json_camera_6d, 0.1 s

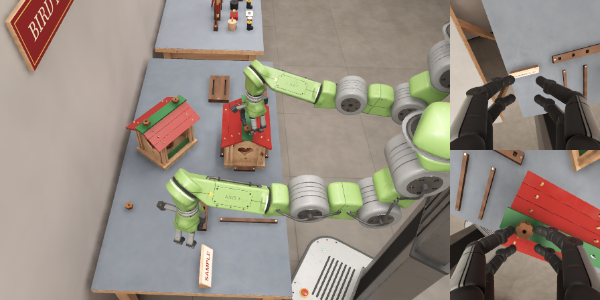R 102 -90 1382, -1 62 78, -42 -71 56, 33, tips 19 -24 147, 18 24 147, -18 24 146, -18 -24 146. L -101 248 1084, -2 62 78, 31 -74 60, 34, tips 18 25 146, 18 -25 147, -18 -25 147, -18 25 147. Base. Camera 1254, 1 -62 -78
{"right": {"position": [0.102, -0.090, 1.382], "rotation": [-0.908, 0.321, -0.267, -0.418, -0.713, 0.563], "gripper": 0.033, "thumb": [0.019, -0.024, 0.147], "index": [0.018, 0.024, 0.147], "middle": [-0.018, 0.024, 0.146], "ring": [-0.018, -0.024, 0.146]}, "left": {"position": [-0.101, 0.248, 1.084], "rotation": [-0.951, -0.250, 0.180, 0.308, -0.741, 0.597], "gripper": 0.034, "thumb": [0.018, 0.025, 0.146], "index": [0.018, -0.025, 0.147], "middle": [-0.018, -0.025, 0.147], "ring": [-0.018, 0.025, 0.147]}, "base": [0.000, 0.000, 0.000]}

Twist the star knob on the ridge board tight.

{"right": {"position": [0.103, -0.090, 1.382], "rotation": [-0.910, 0.318, -0.265, -0.414, -0.715, 0.563], "gripper": 0.029, "thumb": [0.019, -0.021, 0.147], "index": [0.018, 0.021, 0.147], "middle": [-0.018, 0.022, 0.146], "ring": [-0.018, -0.022, 0.146]}, "left": {"position": [-0.101, 0.248, 1.084], "rotation": [-0.951, -0.250, 0.180, 0.307, -0.741, 0.597], "gripper": 0.034, "thumb": [0.018, 0.025, 0.146], "index": [0.018, -0.025, 0.147], "middle": [-0.018, -0.025, 0.147], "ring": [-0.018, 0.025, 0.147]}, "base": [0.000, 0.000, 0.000]}
